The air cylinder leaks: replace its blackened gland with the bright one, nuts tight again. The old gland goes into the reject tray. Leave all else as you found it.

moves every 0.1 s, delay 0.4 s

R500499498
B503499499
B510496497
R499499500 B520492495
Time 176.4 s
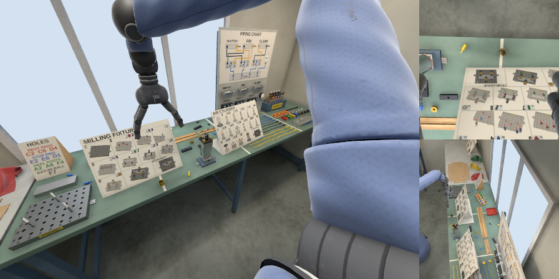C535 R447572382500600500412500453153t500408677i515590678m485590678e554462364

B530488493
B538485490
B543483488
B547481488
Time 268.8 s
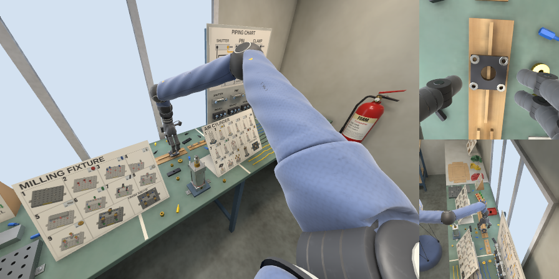C535 R439638437500600500557500418068t500454676i515544678m485545678e532513393

R499518498
R499510498
R500503498
hold
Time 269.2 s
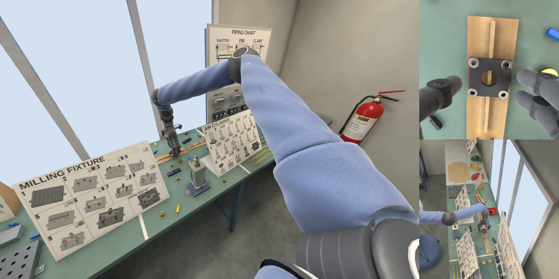C535 R439647438500600500557500418068t500454676i515544678m485545678e531519394

hold
hold
Rt500508500i500491500m500492500
Rt500512500i500488500m500488500
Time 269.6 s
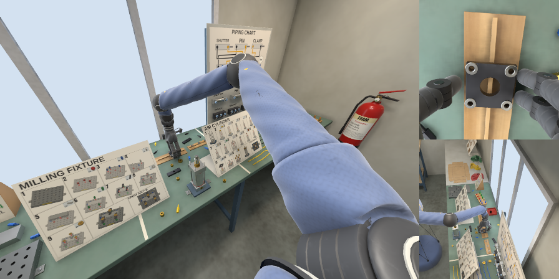C535 R439651438500600500557500418068t500454676i515544678m485545678e531521395

Rt500512500i500488500m500488500
Rt500501499i500499499m500501500
Rt500507498i500495498m500497499
Rt500514496i500491497m500492498
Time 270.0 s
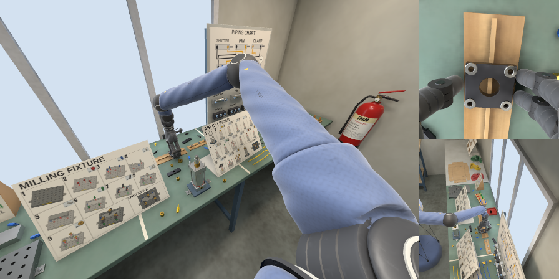C535 R439651438500600500557500418057t500460677i515539678m485539678e531521395

Rt500515497i500489498m500490498
Rt500517497i500487498m500488498
hold
Rt500516496i500486497
hold
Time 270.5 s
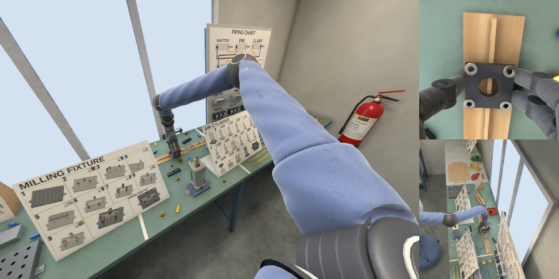C535 R439651438500600500557500418055t500461676i515538678m485539678e531521395

hold
R500495499
R500490499
R500480497
R502470495
R507462489e510479495
R512460480e518476494
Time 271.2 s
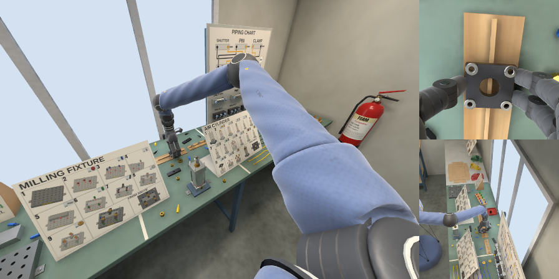C535 R439650438500600500557500418055t500462676i515538678m485539678e531520395

R518461473e525477494
R521462468e529479494
R523463466e531479493
R523464465e530480492
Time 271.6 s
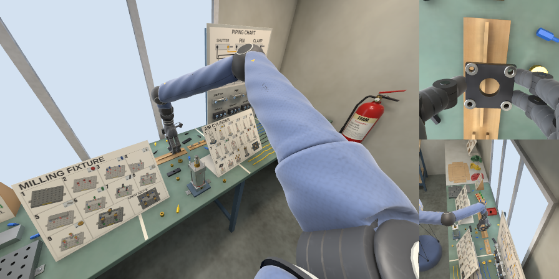C535 R442636433500600500557500418055t500462676i515538678m485539678e537511392

R523464465e530481491
R523463465e529481490
R523463465e529482489
R523463465e529483488
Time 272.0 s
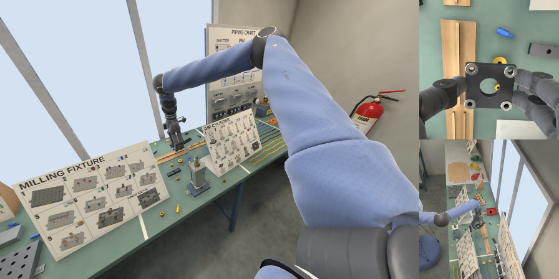C535 R451621420500600501557501418055t500462676i515538678m485539678e551501389

R524465464e529485488
R524467463e529486488
R526473461e528480483
R528479458e528476479
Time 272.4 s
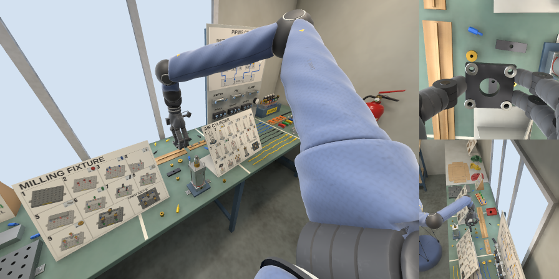C535 R461606406499600501557501418055t500462676i515538678m485539678e565492384

R529486456e530484482
R529491456e531495487
R525497462e527502492
R519502471e520504496
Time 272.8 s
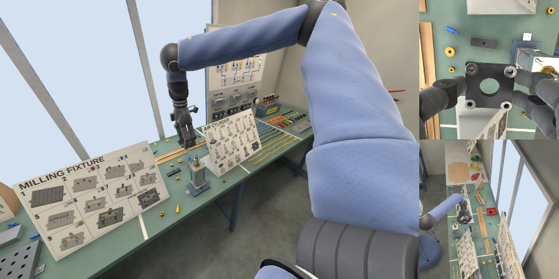C535 R472596390500600501557501418055t500462676i515538678m485539678e577483376

R512507481
R505509490
R501507496
hold
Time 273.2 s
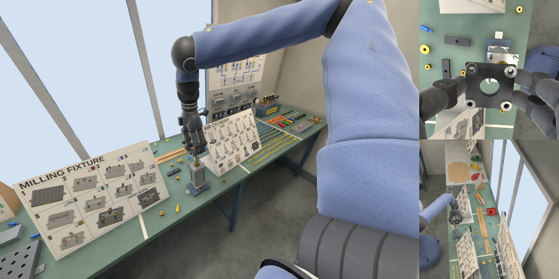C535 R482594375500600501557501418055t500462676i515538678m485539678e588482372

hold
hold
R499498498
hold
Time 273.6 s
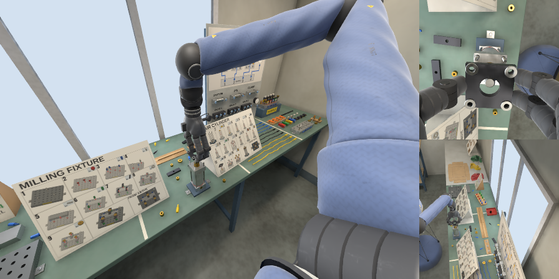C535 R484598372500600500557500418055t500462676i515538678m485539678e589483373

hold
R499498498
hold
hold
hold
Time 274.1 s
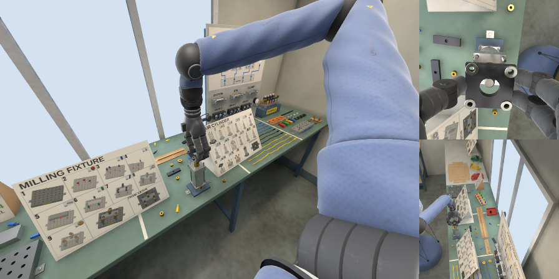C535 R484598372500600500557500418055t500462676i515538678m485539678e589483373

R499498499497500498500
R499498499495500496500
R498499499496500497500
hold
hold
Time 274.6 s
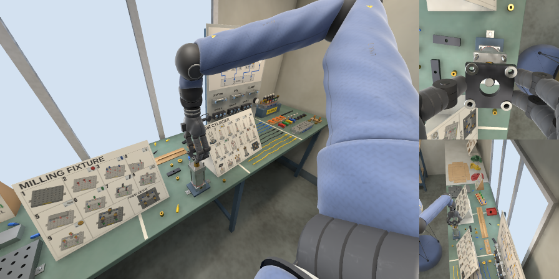C535 R483597372501600498557498418055t500462676i515538678m485539678e588483373

Rm500487497
R500497499
hold
hold
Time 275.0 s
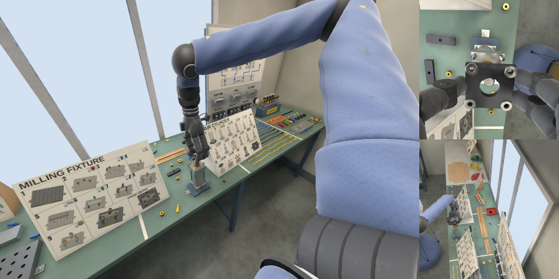C535 R483598372504600494557493418055t500462676i515538678m485539678e586483374

hold
hold
hold
R500498498503500502500
R500498497506500503500
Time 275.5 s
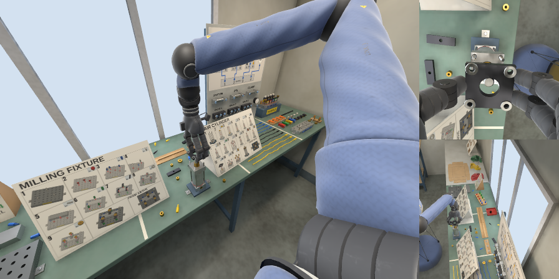C535 R483597372504600495557494418055t500461676i515538678m485538678e586483374

R500498497504500503500
hold
hold
hold
hold
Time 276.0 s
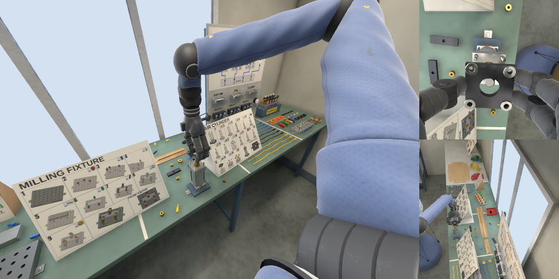C535 R484597372501600500557499418055t500461676i515538678m485538678e588483373

R501498498502500503500
R501498498503500506500
hold
R500498498
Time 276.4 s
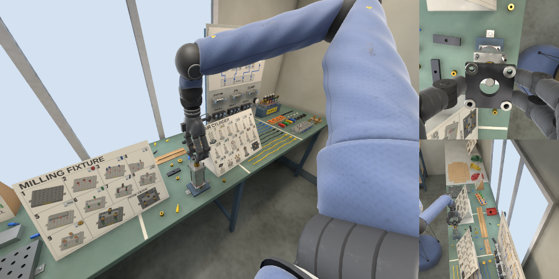C535 R483598372500600499557500418055t500461676i515538678m485538678e589484373

hold
hold
hold
hold
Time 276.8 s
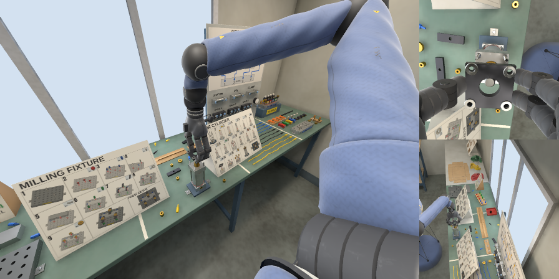C535 R483597372495600502557505418055t500461676i515538678m485538678e593486373

hold
hold
R499498499499500497500
R498498499498500495500e484492501
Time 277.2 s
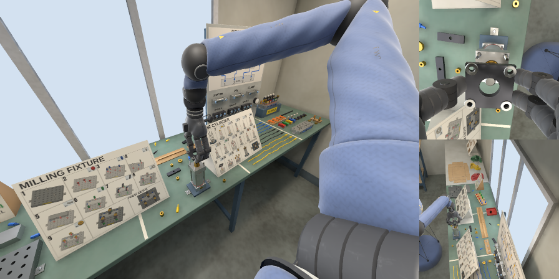C535 R484598372495600502557505418055t500461676i515538678m485538678e594486373

R498498499499500495500
hold
hold
hold
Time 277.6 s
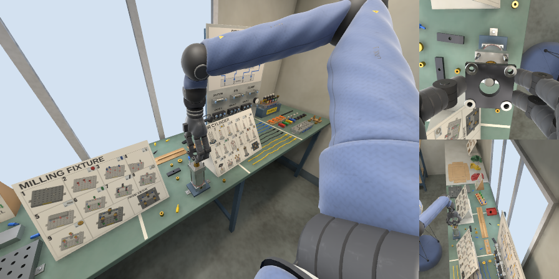C535 R483598372497600501557502418055t500461676i515538678m485538678e590484373

hold
hold
R498503499
R499509499
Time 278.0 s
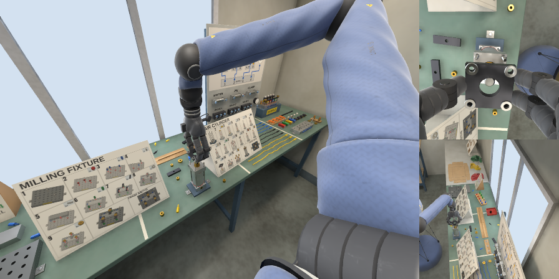C535 R484598372500600500557500418055t500461676i515538678m485538678e588483373

R500515499
R500518499500500501500
R500516498
R500512498
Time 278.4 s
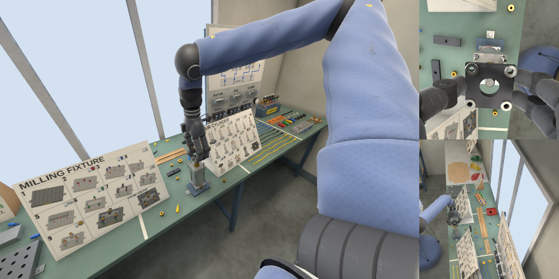C535 R483599372500600500557500418055t500461676i515538678m485538678e588484374

R499505498
hold
hold
hold
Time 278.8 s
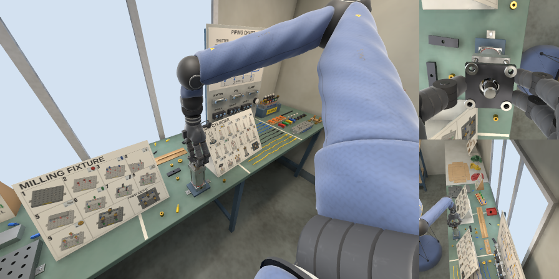C535 R484607372500600500557500418055t500461676i515538678m485538678e587488376

hold
hold
hold
R500498499
hold
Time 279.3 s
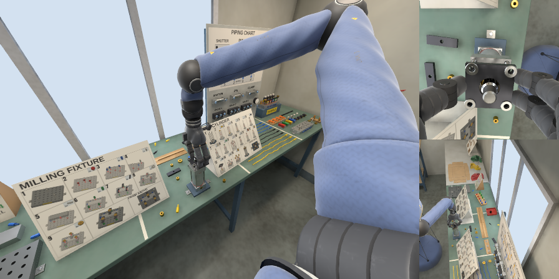C535 R483608372500600500557500418055t500461676i515538678m485538678e587489377

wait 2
R499499498
R499500498
R500502498
R500502498
R500502498e500501500
R499501499
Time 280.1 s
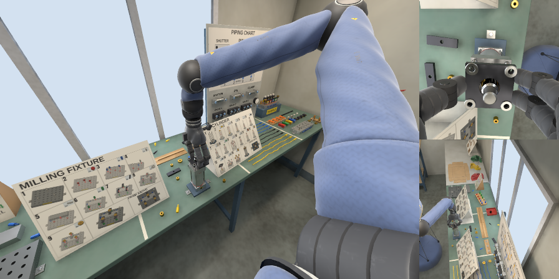C535 R484608372500600500557500418055t500461676i515538678m485538678e587489377

R499500499
hold
hold
hold
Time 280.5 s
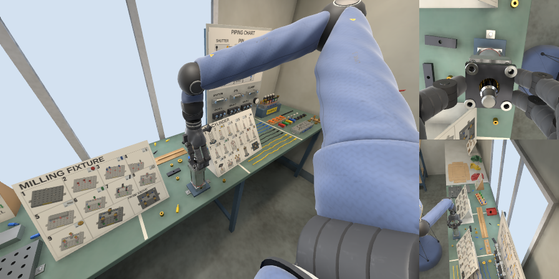C535 R483610372500600500557500418055t500461676i515538678m485538678e587489377

R500499499500499500500
R501500499
R501501499
R500502498
R500504498
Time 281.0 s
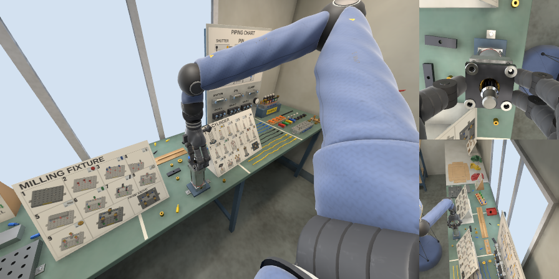C535 R484610372500600500558500418055t500461676i515538678m485538678e587489377

R500505499
R499505499
R499504499
R500502498
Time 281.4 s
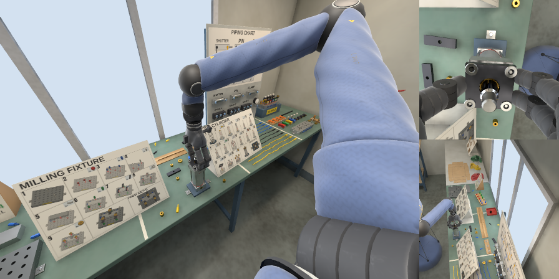C535 R484612372500600500558500419055t500461676i515538678m485538678e587490378

R500500498500499500500
hold
hold
Rt500512497i500490498m500490498
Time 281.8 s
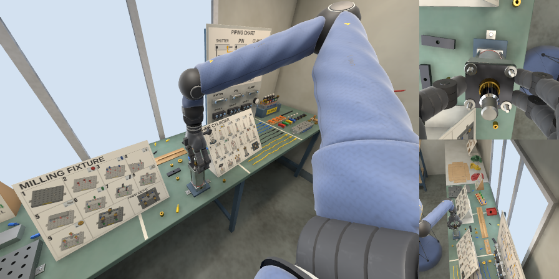C535 R484614373500600500558500419055t500461676i515538678m485538678e586492379

R499498499t500504500i500497500m500497500
Rt500499500i500501500m500501500
R500496499t500498500i500502500m500502500
R500490499t500497500i500503500m500503500
R500482498m500503500
R499471498i500502500e506487490
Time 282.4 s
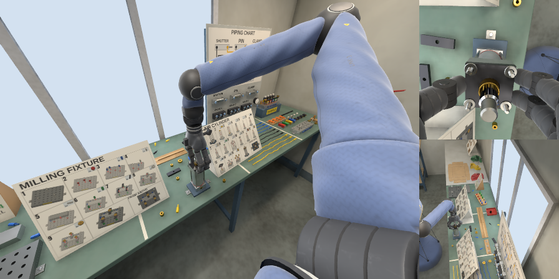C535 R484614372500600500559500419057t500460677i515539678m485539678e586492379

R498463499t500498500i500501500m500501500e506482487
R494462501500499499500e502482488
R489468503500497499500e496486493
R479480508500494500500e484490499
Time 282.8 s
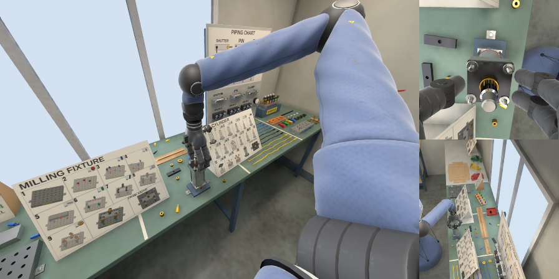C535 R484607372500600500559500419062t500457677i515542678m485542678e588488376

R470492513500491500500
R461502517500488500500
R457507519500486500500
R461516517501484500500e460505511
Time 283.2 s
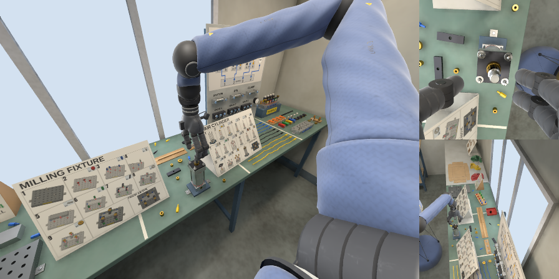C535 R479595375500600500562500422064t500456677i515542678m485542678e585481373

R469525513501483500500e466509511
R480536508501482501500e475517514
R488544504501482501500e483522516
R493550502500482501500e485525516
